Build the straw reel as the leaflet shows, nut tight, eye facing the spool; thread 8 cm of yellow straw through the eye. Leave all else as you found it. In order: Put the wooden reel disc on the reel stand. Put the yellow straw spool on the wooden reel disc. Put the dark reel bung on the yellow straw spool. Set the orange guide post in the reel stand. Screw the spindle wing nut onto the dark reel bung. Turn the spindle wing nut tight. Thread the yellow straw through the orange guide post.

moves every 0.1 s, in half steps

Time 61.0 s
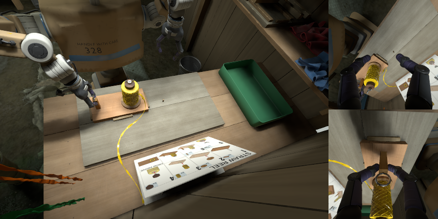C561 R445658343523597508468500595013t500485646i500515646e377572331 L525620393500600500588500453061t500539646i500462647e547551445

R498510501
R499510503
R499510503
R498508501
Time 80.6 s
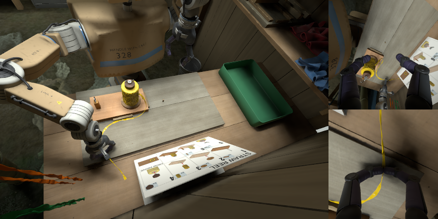C561 R463682288511599487425500434000t500493631i500508632e409591316 L532607374500600499576499435061t500539646i500462647e546544431

Rt500502498i500495497
hold
hold
hold
R502492503
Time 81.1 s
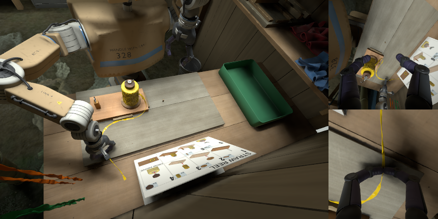C561 R463682288511599487425500434000t500493630i500507631e409591316 L532607374500600500576499435061t500539646i500462647e546544431

R500486504500504500500
R502472508502512499500
R505458511503522501500
R508442516507534503500
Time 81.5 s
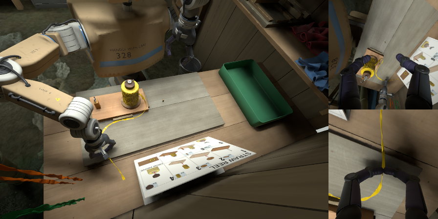C561 R463678289511599488420501440000t500492630i500507631e409589316 L532607374500600500576499435061t500539646i500462647e546544431

R512432523509546504500
R516424530511558503500
R520424537512566504500e540448520
R522426543513572506500e548436529
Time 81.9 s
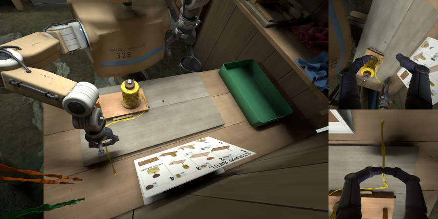C561 R466663295505600492403503476000t500492630i500507631e414581319 L532607374500600500576499435061t500539646i500462647e547544431

R523430545513574506500e552438534
R524436546511574507500e553444536
R523440549511574510500e553450536
R522444550509576511500e552454538
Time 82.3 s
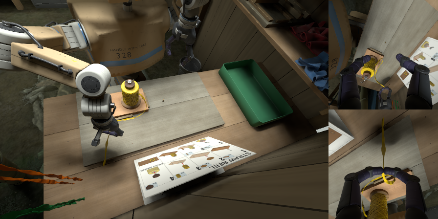C561 R471650304498600500404498528000t500492630i500507631e423569327 L532607374500600500576499435061t500539646i500462647e546544431

R521448553507574512500e547462539
R516452553506574513500e547464542
R515454554504572514500e544468541
R514458553503574517500e543472539
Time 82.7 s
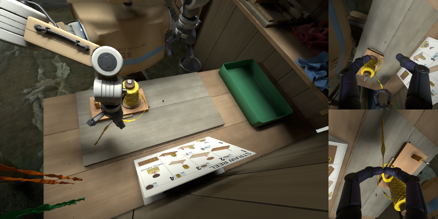C561 R474640315490599506432489573000t500492630i500507631e431560335 L532607374500600500576499435061t500539646i500462647e546544431

R512460554503572517500e542478538
R510462555502574518500e538478542
R507466554500572519500e534482540
R505470553498570520500e532484537
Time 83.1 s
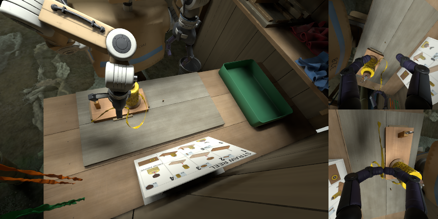C561 R476633326483598514480483596000t500492630i500507631e438555344 L533607374500600500576499435061t500539646i500462647e546544431

R503474550498562520500e526488531
R500480542499552517500e520490525
R499486533498542513500e514496515
R498490523499530510500e510500508
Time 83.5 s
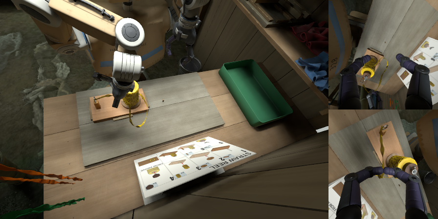C561 R477629334478596520520485597000t500492630i500507631e441553349 L533607374500600500576500435061t500539646i500462647e546544431

R498494515500520507500e509500506
R499496510
hold
hold
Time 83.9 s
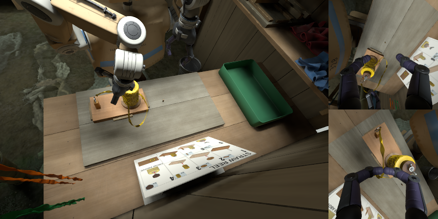C561 R477628336477595521529486595000t500492630i500507631e442552350 L533607374500600499576499435061t500539646i500462647e547544431

hold
hold
hold
R497500502
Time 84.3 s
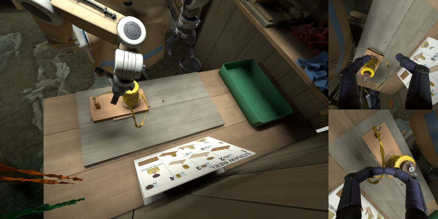C561 R477628336477595522529485595000t500492630i500507631e442552350 L533607374500600499576499435061t500539646i500462647e547544431

hold
hold
hold
hold
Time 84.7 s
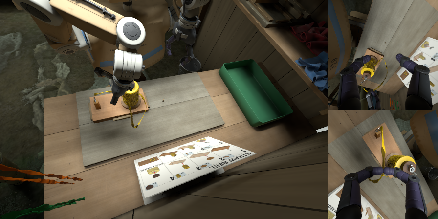C561 R476628336477595522529485595000t500492630i500507631e441552350 L533607374500600499576499435061t500539646i500462647e547544431

hold
hold
hold
hold
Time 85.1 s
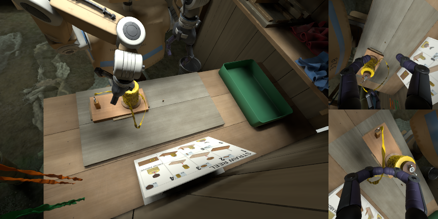C561 R476628336477595522529485595000t500492630i500507631e441552350 L533607374500600499576499435061t500539646i500462647e547544431

hold
hold
hold
hold
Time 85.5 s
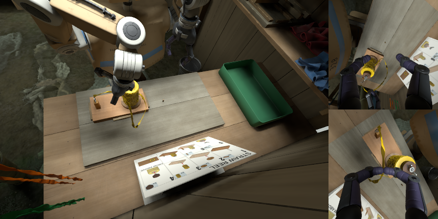C561 R476628336477595522529485595000t500492630i500507631e441552350 L533607374500600499576499435061t500539646i500462647e547544431

hold
hold
hold
hold
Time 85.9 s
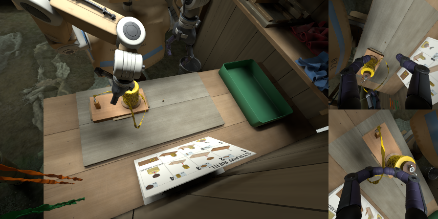C561 R476628336477595522529485595000t500492630i500507631e441552350 L533607374500600499576499435061t500539646i500462647e547544431

hold
hold
hold
hold
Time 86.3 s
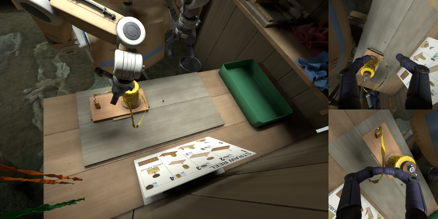C561 R476628336477595522529485595000t500492630i500507631e441552350 L533607374500600499576499435061t500539646i500462647e547544431

hold
hold
hold
hold
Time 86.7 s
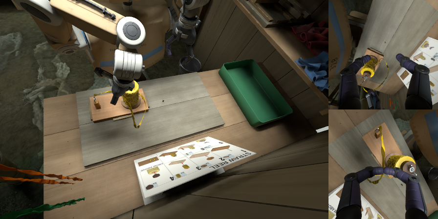C561 R476628336477595522529485595000t500492630i500507631e441552350 L533607374500600499576499435061t500539646i500462647e547544431

hold
hold
hold
R501502502
R504504500
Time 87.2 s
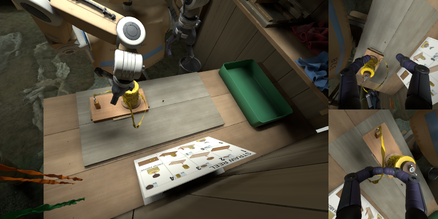C561 R476628336477595522529485595000t500492630i500507631e442553349 L533607374500600499576499435061t500539646i500462647e547544431

R509510499
R512514500497500499500
R513518499
R513516499
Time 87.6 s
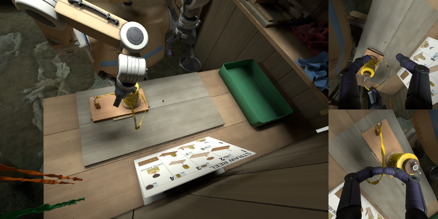C561 R479632335477595521529486595000t500492630i500507631e443554348 L533607374500600499576499435061t500539646i500462647e547544431

R511512498499498498500
R506506499
R501502502
hold
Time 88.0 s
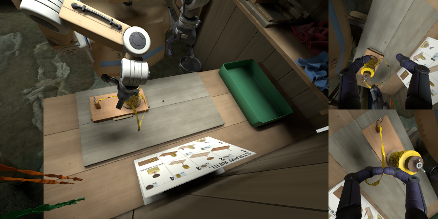C561 R481634335477595520528486595000t500492630i500507631e445556347 L533607374500600499576499435061t500539646i500462647e547544431

hold
hold
hold
hold
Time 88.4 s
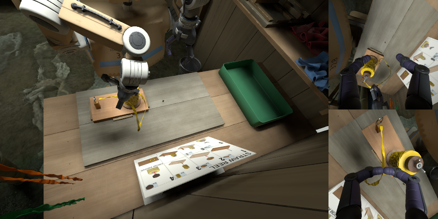C561 R481634335477595520528486595000t500492630i500507631e444556346 L533607374500600499576499435061t500539646i500462647e547544431

hold
hold
hold
R496498505
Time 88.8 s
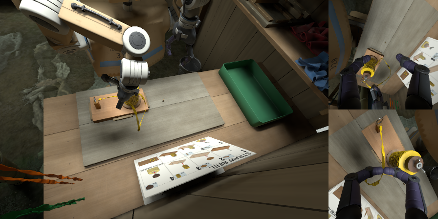C561 R481634335477595520528486595000t500492630i500507631e444556346 L533607374500600499576499435061t500539646i500462647e547544431

R493500507
R486504508
R480508510
R476514510
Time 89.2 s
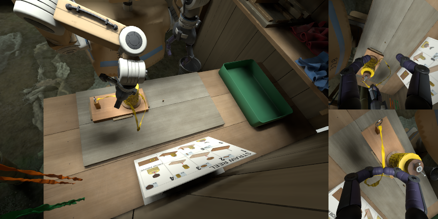C561 R478635336478595520528487595000t500492630i500507631e441556344 L533607374500600499576499435061t500539646i500462647e547544431

R477516509
R476518507
R476518507
R476520507
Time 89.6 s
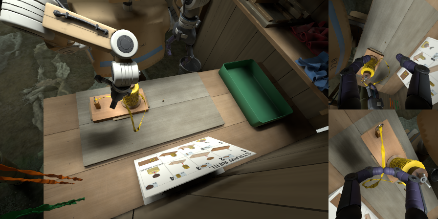C561 R473639337478595520528486595000t500492630i500507631e436557340 L533607374500600499576499435061t500539646i500462647e547544431

R475522509
R471526511
R467530511
R462532511501500497500
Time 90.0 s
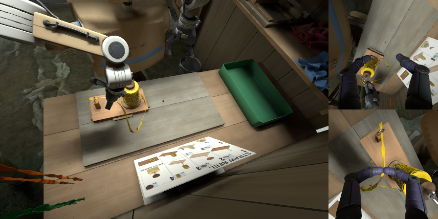C561 R468645339478595520528487595000t500492630i500507631e430560335 L533607374500600499576499435061t500539646i500462647e547544431

R462532511
R462534511500498496500
R465534512499496494500
R465534512498494492500
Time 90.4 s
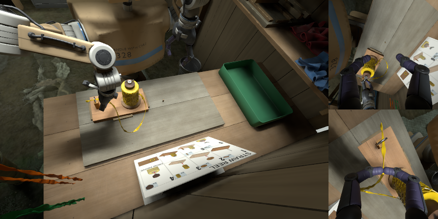C561 R460653340481596520526486595000t500492630i500507631e421564330 L532607374500600499576499435061t500539646i500462647e547544431

R465532512496494490500
R467528511498494489500
R469520510498494489500
R475512506498496492500e465506500
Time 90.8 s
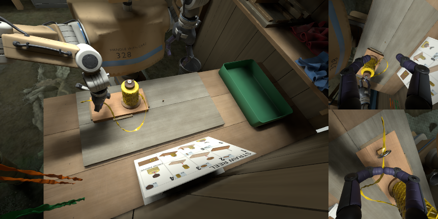C561 R453659342487598518521485597000t500492630i500507631e411569327 L532607374500600499576499435061t500539646i500462647e547544431

R483504503497498495500
R493500504
hold
hold
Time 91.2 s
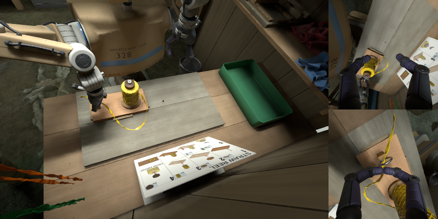C561 R451660342489598516520486597000t500492630i500507631e408569327 L532607374500600499576499435061t500539646i500462647e546544431

hold
hold
hold
R501496502
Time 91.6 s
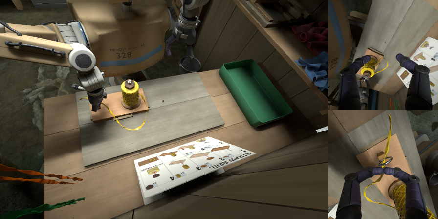C561 R451660342489598516520486597000t500492630i500507631e408569327 L532607374500600500576499435061t500539646i500462647e546544431

hold
R502496503
hold
hold
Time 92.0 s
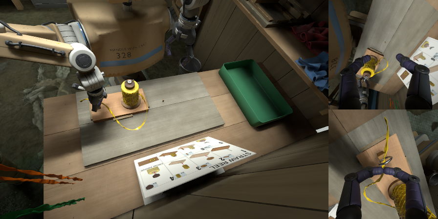C561 R451660342489598516520486597000t500492630i500507631e408568327 L532607374500600500576499435061t500539646i500462647e546544431

hold
hold
hold
hold
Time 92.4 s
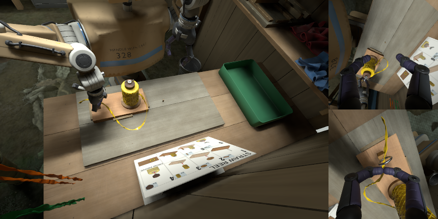C561 R451660342489598516520486597000t500492630i500507631e408568327 L532607374500600499576499435061t500539646i500462647e546544431

hold
hold
hold
Rt500501499i500498498
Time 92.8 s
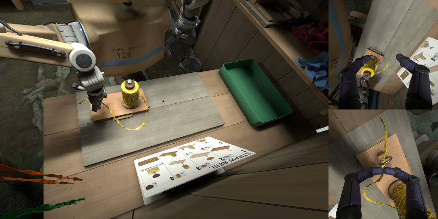C561 R451660342489598516520486597000t500492630i500507631e408568327 L532607374500600500576499435061t500539646i500462647e546544431

Rt500495499i500504499
Rt500492500i500508500
Rt500492500i500509500
hold
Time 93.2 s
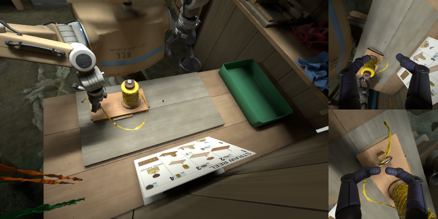C561 R451660342489598516520486597011t500485630i500513631e408568327 L532607374500600500576499435061t500539646i500462647e546544431

Ri500503500
hold
R499496503
R501490502
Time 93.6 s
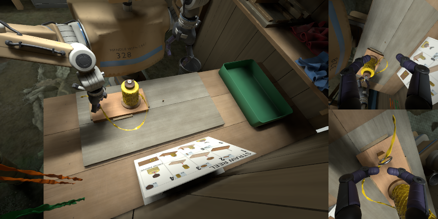C561 R451660342489598516520486597016t500484630i500516630e408568327 L532607374500600500576499435061t500539646i500462647e546544431

R502484503
R505472504
R504460502
R506446494
